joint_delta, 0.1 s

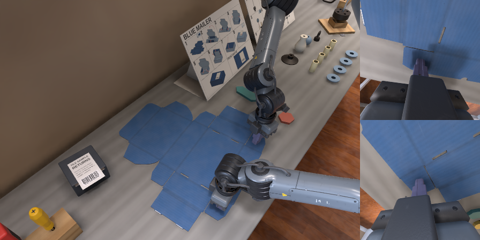R joints 35 26 -103 94 -47 -50 92, 196 -82 805, 0 1 -100, 79 -62 0, 0. L joints -20 6 -12 94 -4 -72 -1, 288 203 805, 2 1 -100, -31 -95 -1, 0. Torso joints 632. Base. Camera 321 584 1625, 16 -64 -75, -97 -24 -1

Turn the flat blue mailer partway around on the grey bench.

R528536455511543527404501 L451504457522571517554500 T499 B500500500
